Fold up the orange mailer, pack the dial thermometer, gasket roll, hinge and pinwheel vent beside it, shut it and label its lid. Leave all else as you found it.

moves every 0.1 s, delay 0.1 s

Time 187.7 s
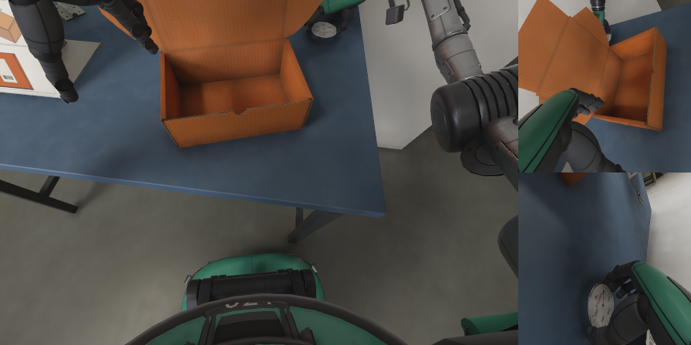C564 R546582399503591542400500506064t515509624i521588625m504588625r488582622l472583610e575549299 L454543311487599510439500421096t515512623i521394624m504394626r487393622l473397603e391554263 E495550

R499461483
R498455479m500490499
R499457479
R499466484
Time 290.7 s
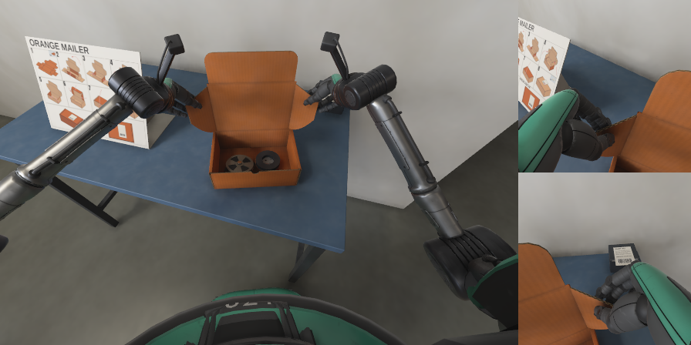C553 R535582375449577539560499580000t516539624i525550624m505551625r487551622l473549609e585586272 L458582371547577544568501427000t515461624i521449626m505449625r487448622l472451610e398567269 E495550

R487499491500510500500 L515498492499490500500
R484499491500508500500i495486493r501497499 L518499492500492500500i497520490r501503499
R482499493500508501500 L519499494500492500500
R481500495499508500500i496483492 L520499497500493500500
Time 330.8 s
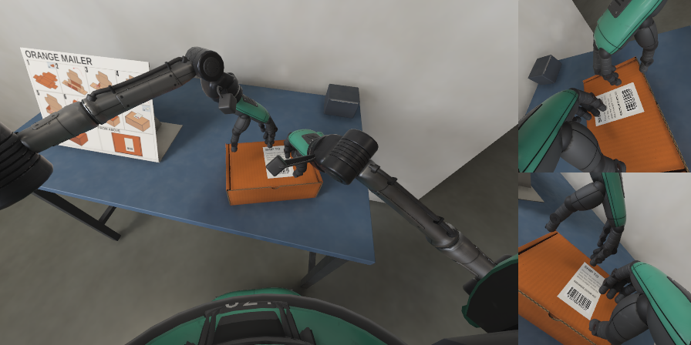C553 R524596333496599516477483596044t515517625i521576625m504576625r488574621l473578610e599583259 L495593346491599488407487464086t515504624i521402626m504403626r487403622l473406607e412548291 E495550

R531479505504486501500t500483500i500516500m500518500r500517500l500513497e540458484 L476487493505484498500l499493497
R524483504503490501500t500483499i500514500m500518500r500520499l500512496e529465487 L476487492505484498500t500502500l499496498
R516488503502493501500t500486498i500510499m500514500r500518499l500510496 L477487492504485498500
R509494502l499508496 L478487493504486498500
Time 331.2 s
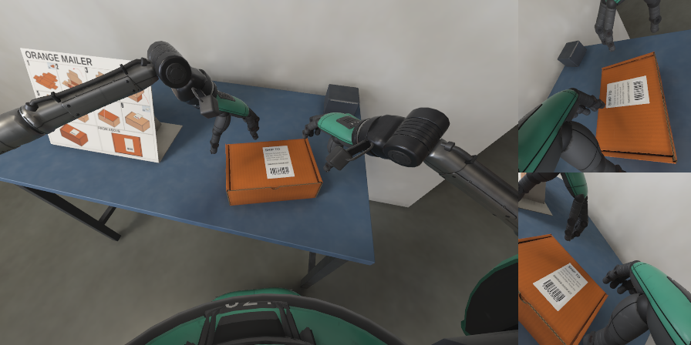C553 R536588336491597521459477588087t515496625i521597626m504598625r488595622l473597606e615567252 L485587343496600494419493442096t515512623i521398625m504394625r487394622l472396603e399546283 E495550

Ri500505499 L480489494504487498500
R500500500500500500500r500501500 L485491495503489499500e486493487
L490494496502493500500e491493492
L495497498501497500500
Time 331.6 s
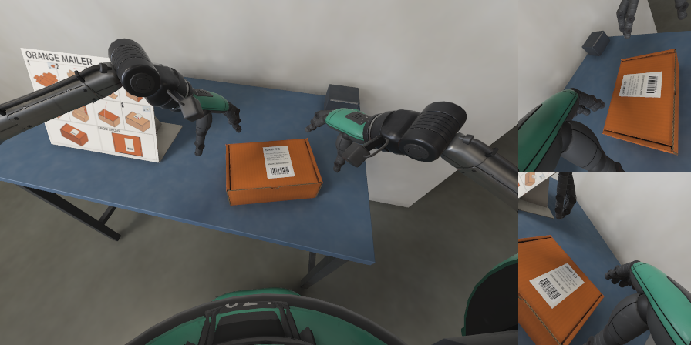C553 R539586336489597521457476587096t515488623i521606624m504606625r488607622l472605602e618564251 L476582340500600499431500427096t515513623i521398625m504394625r487394622l472395602e391543275 E495550

hold
hold
hold
hold
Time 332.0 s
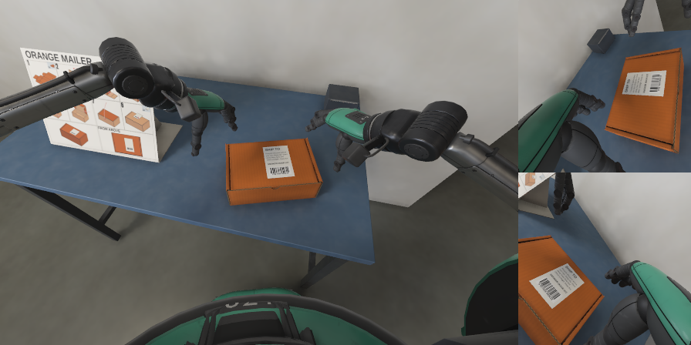C553 R539586336489597522457476587096t515488623i521606624m504606625r488607622l472605602e618564251 L475582340500600500433500425096t515513623i521398625m504394625r487394622l472395602e389542274 E495550

hold
hold
hold
hold
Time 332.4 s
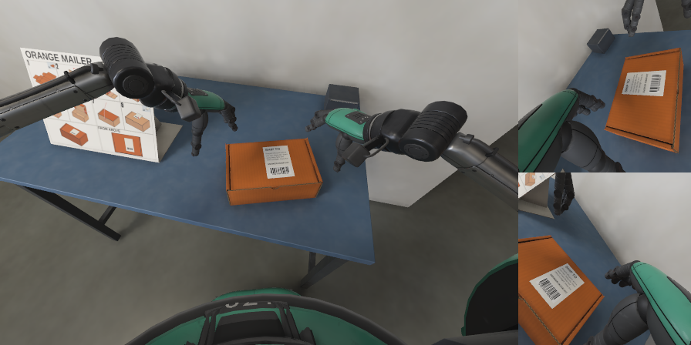C553 R539586336489597522457476587096t515488623i521606624m504606625r488607622l472605602e618564251 L475582340500600500433500425096t515513623i521398625m504394625r487394622l472395602e389542274 E495550

hold
hold
hold
hold
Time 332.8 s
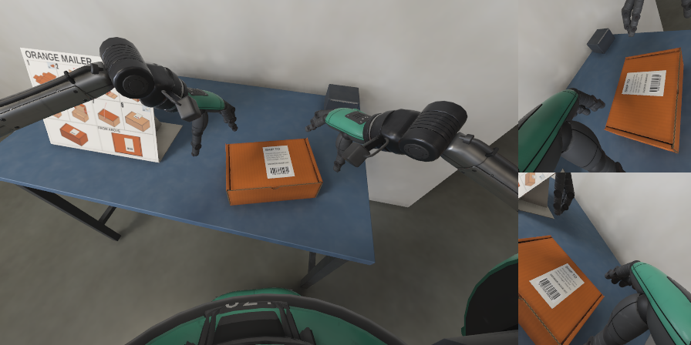C553 R539586336489597522457476587096t515488623i521606624m504606625r488607622l472605602e618564251 L475582340500600500433500425096t515513623i521398625m504394625r487394622l472395602e389542274 E495550

done
